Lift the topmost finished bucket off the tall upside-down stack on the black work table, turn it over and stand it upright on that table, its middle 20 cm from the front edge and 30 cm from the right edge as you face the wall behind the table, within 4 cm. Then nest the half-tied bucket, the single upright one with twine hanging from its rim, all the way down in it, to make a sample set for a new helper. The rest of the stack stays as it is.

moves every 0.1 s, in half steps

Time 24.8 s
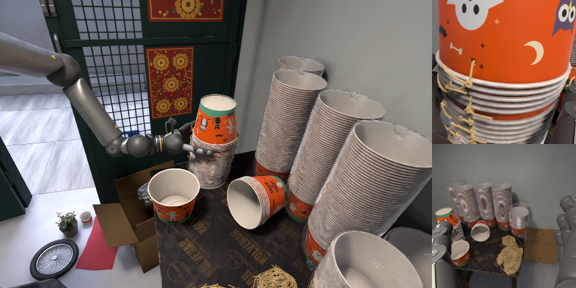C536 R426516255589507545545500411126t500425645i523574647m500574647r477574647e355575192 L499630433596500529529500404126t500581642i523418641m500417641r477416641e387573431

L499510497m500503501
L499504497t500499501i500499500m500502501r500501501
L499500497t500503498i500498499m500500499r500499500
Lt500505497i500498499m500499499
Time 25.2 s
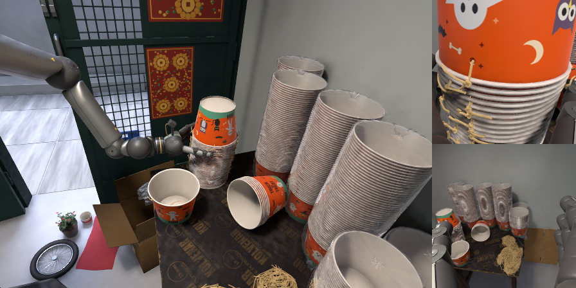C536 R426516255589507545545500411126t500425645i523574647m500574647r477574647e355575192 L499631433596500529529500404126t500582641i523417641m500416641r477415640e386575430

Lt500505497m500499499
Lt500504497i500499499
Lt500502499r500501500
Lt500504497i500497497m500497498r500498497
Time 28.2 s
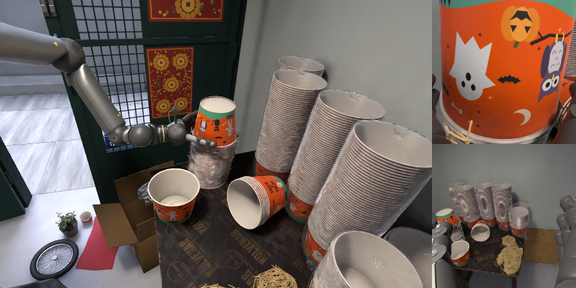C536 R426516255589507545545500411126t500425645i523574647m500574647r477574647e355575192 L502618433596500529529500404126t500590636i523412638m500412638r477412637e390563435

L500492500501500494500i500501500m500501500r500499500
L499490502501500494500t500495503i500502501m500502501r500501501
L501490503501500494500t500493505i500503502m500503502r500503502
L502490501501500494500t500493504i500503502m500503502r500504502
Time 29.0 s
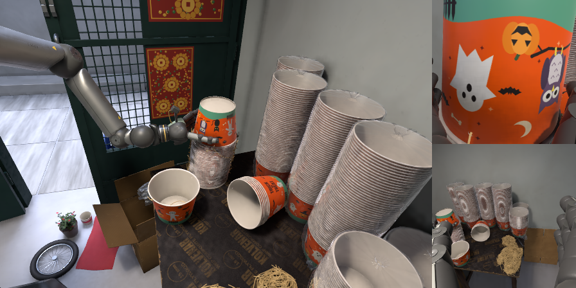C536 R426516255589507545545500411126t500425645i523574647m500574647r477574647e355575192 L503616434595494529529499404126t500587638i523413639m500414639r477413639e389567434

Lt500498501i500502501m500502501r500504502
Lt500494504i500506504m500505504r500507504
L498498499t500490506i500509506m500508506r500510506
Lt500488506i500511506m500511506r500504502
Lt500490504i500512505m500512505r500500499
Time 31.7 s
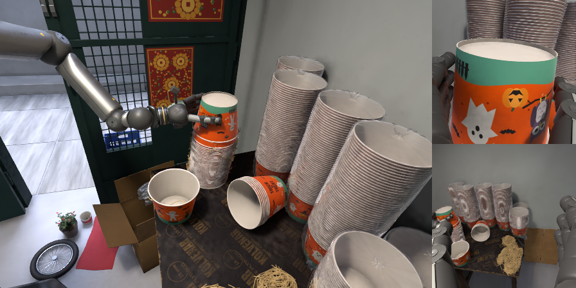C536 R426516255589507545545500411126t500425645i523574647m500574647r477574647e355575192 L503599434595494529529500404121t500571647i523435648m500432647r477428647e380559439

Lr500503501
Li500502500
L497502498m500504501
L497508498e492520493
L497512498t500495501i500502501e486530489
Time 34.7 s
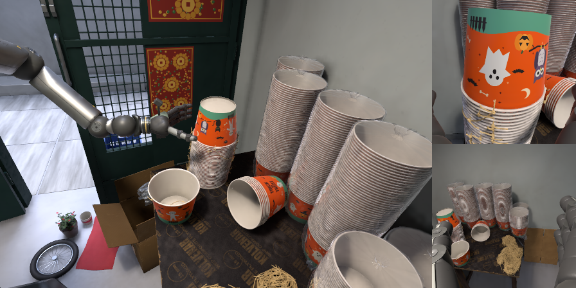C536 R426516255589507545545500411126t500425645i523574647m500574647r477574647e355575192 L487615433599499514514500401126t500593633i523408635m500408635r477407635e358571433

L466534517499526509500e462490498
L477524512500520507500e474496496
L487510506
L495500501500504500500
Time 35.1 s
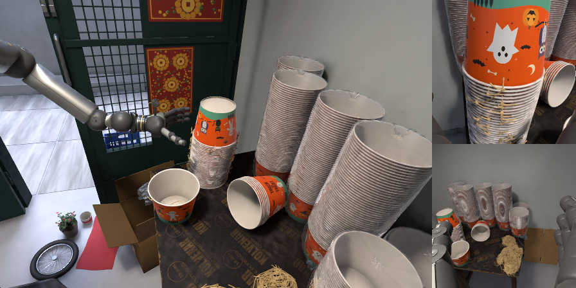C536 R426516255589508545545500411126t500425645i523574647m500574647r477574647e355575192 L484619435600503502502501400126t500596631i523406634m500406634r477406634e352569433

hold
hold
L506518494500494500500t500497502i500502501m500501500r500502501e500534481
L514540488501488498500t500498501i500501500m500500499r500501500e502566462
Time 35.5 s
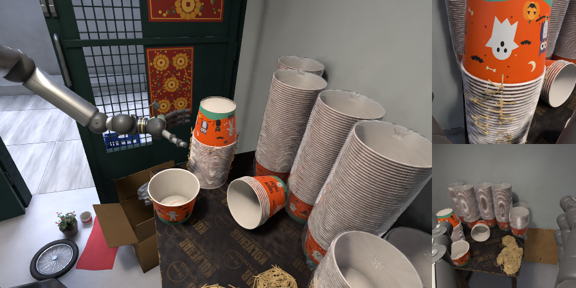C536 R426516255589508545545500411126t500425645i523574647m500574647r477574647e355575192 L485622435600503505505500400126t500595632i523407634m500406634r477407634e352572431

L522558483504482498500t500496503i500502501m500501501r500502501
L530572481505478496500t500499501i500502501m500502501r500502501
L532572482504482498500t500496503i500504503m500505503r500504503
L527566486503486499500t500499501i500501501m500502501r500501501
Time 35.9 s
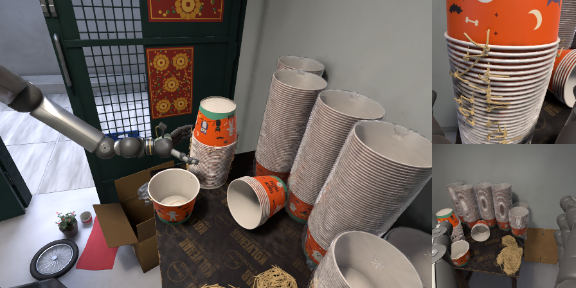C536 R426516255589508545545500411126t500425645i523574647m500574647r477574647e355575192 L492638431598500518518503402126t500592634i523410636m500410636r477410636e358591419

L519548495503490499500t500496503i500503502m500502502r500502502
L515540498502494501500t500498501i500501501m500501501
L514534499m500501500
L512528500502498501500t500496502i500502501m500502501r500503501
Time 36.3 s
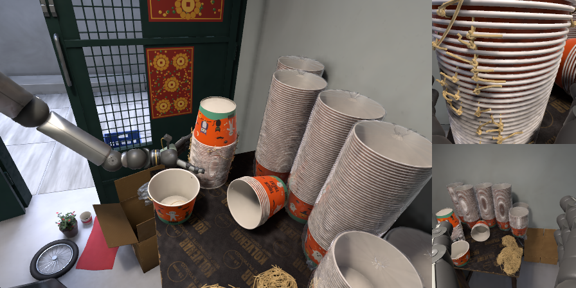C536 R426516255589508545545500411126t500425645i523574647m500574647r477574647e355575192 L495647431597500522522505403126t500590635i523411637m500411636r477411637e365599411

L506514501t500502499i500499500m500499500r500501500
Lt500499501i500501501m500501501r500501501
Lt500497502i500502501m500503501r500502501
Lt500493504i500504502m500505502r500504502
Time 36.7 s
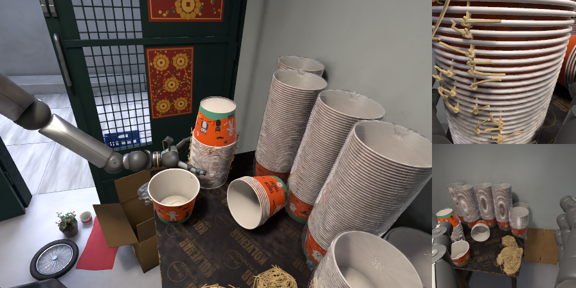C536 R426516255589507545545500411126t500425645i523574647m500574647r477574647e355575192 L496648431597500523523505403126t500588636i523412638m500413638r477413638e367600409

Lt500501500i500501500m500500501r500499500
L499496497504500500500t500502499m500498499r500498499
L501494494507500500500t500499500i500501501m500499500r500500501
L501486494504500500500t500501499i500499500m500499500r500499500e504492509
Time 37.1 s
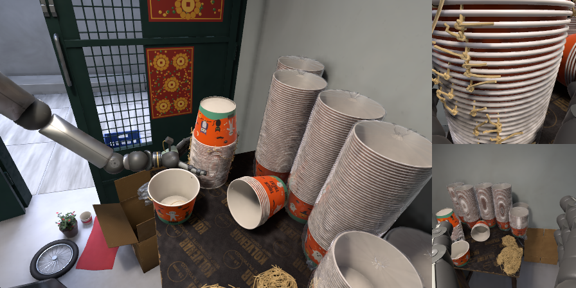C536 R426516255589508545545500411126t500425645i523574647m500574647r477574647e355575192 L497648431597500523523508403126t500587637i523413638m500412638r477412638e367600409

L499476497
L500468500
L502468501m500501500
L503466502
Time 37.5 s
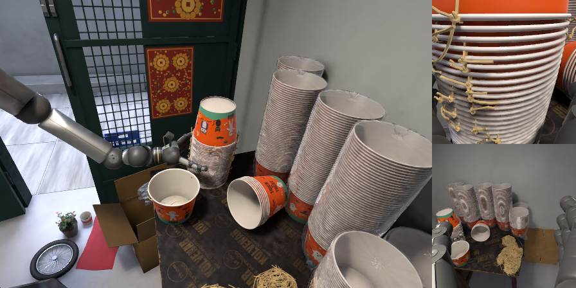C536 R426516255589507545545500411126t500425645i523574647m500574647r477574647e355575192 L497642431597500523523508403126t500589636i523412638m500412638r477412638e366597413

L502464501498500499500t500501500
L500464500
L502464501498500499500
L502468501
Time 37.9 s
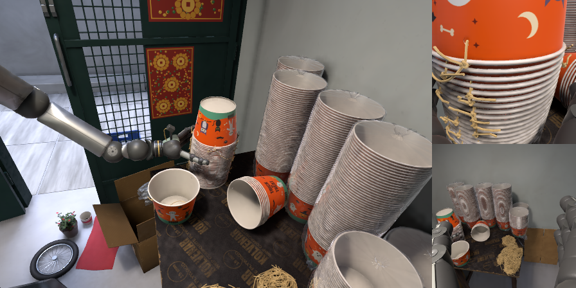C536 R426516255589507545545500411126t500425645i523574647m500574647r477574647e355575192 L498634431597500523523507403126t500590636i523412638m500412638r477412638e364594416

L499472502
L498482499
L498492499
hold
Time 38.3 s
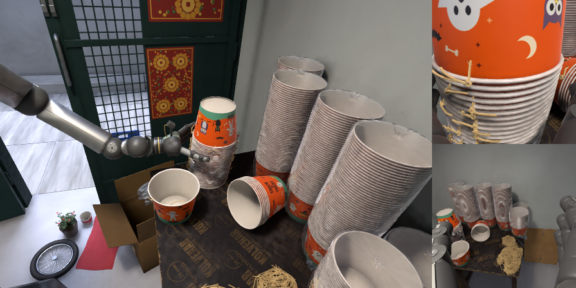C536 R426516255589507545545500411126t500425645i523574647m500574647r477574647e355575192 L498632431597500523523507403126t500590636i523412638m500412638r477412638e363593418

hold
hold
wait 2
L502500501506500501500e510496506
L502504504517500503500
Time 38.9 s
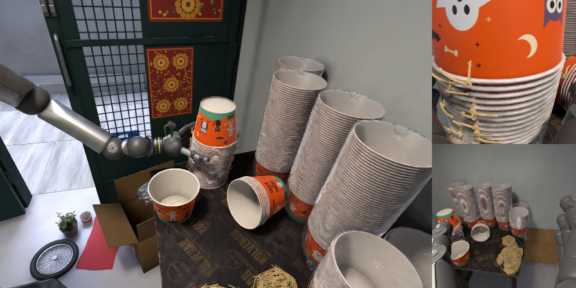C536 R426516255589507545545500411126t500425645i523574647m500574647r477574647e355575192 L499632431597500523523511403126t500590636i523412638m500412638r477412638e364592418

L501508503523500504500
L499508502526500507500
L499504502525500506500
L498498503520500505500
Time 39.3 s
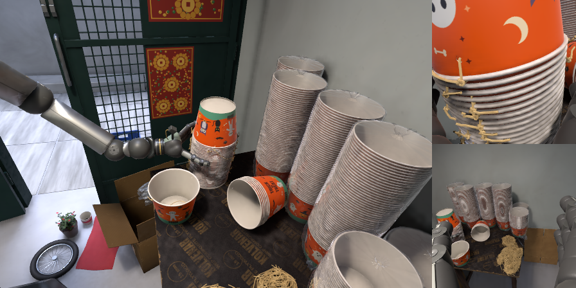C536 R426516255589508545545500411126t500425645i523574647m500574647r477574647e355575192 L499634432597500523522529407126t500590636i523412638m500412638r477412638e366592419

L496492502514500504500
L497486501508500502500
L500476496497500498500
L503468490486502496500
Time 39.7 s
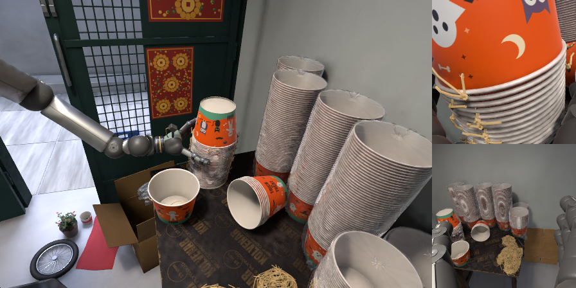C536 R426516255589507545545500411126t500425645i523574647m500574647r477574647e355575192 L499631432597500523522533408126t500590636i523412638m500412637r477412638e366590420

L502468492488500497500
L501472494494500499500
L500476496497500498500e500488512
L500474496495500497500
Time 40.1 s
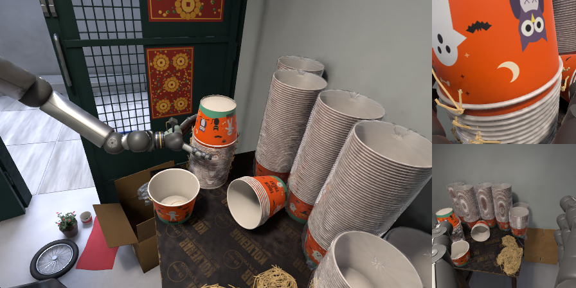C536 R426516255589507545545500411126t500425645i523574647m500574647r477574647e355575192 L500625431597500523522525406126t500590636i523411637m500412637r477412638e365588422

L501470494490500497500
L501468494488500497500i500502501
L500478496
L499490497
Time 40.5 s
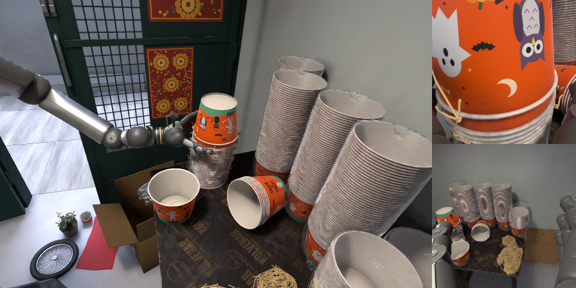C536 R426516255589507545545500411126t500425645i523574647m500574647r477574647e355575192 L501620430597500523523519404126t500590636i523412638m500412637r477411638e364586424

Lr500501500
hold
hold
L496506500502502501500
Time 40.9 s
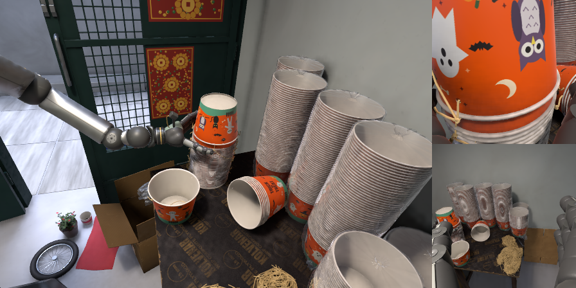C536 R426516255589508545545500411126t500425645i523574647m500574647r477574647e355575192 L501620430597500523523519404126t500590636i523412638m500412637r477412638e364586424

L495514501504502500500
L493524503511502502500
L492528505516500505500
L493524508520500505500i500502501
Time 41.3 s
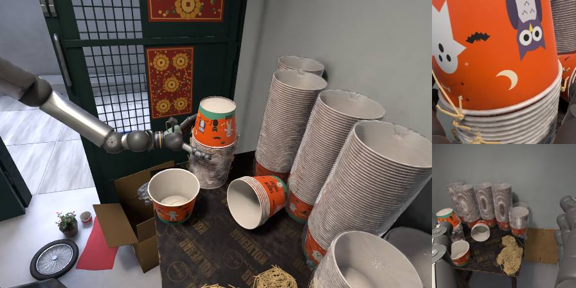C536 R426516255589508545545500411126t500425645i523574647m500574647r477574647e355575192 L500626431597500522521528407126t500590636i523412637m500412637r477412638e364588423

L493516508522500506500
L496498502
L499482497e504488509
L503470495492500498500e503486511
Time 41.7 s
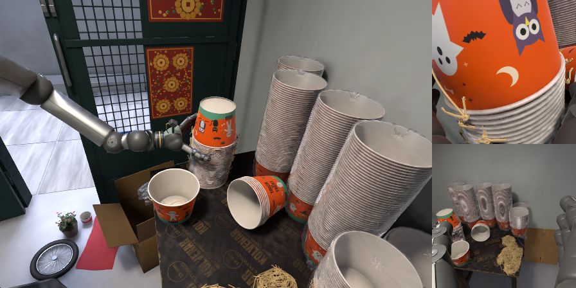C536 R426516255589507545545500411126t500425645i523574647m500574647r477574647e355575192 L500625431597500522521535409126t500590636i523412638m500412637r477412638e365586424

L506464494484500495500i500502501
L508466495483500494500
L509466496484500495500
L508470498488500497500
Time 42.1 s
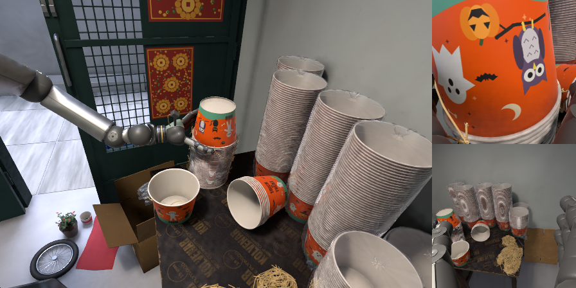C536 R426516255589507545545500411126t500425645i523574647m500574647r477574647e355575192 L502618431597500523522523405126t500590636i523413638m500412637r477412638e365585425

L507478500492500498500i500501501
L503486499
hold
hold
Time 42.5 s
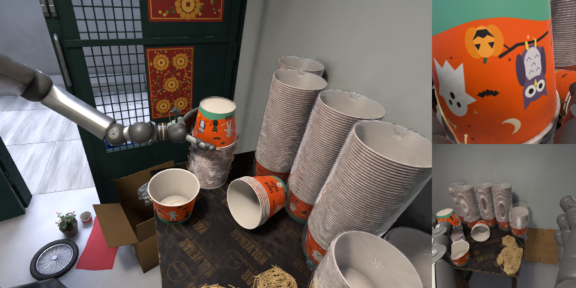C536 R426516255589508545545500411126t500425645i523574647m500574647r477574647e355575192 L503616431597500523522520405126t500590636i523412638m500412637r477412638e365584425

L500490500495502497500m500500501
L501480498488502493500
L500476500486500489500
L501478503485500486500i500499500
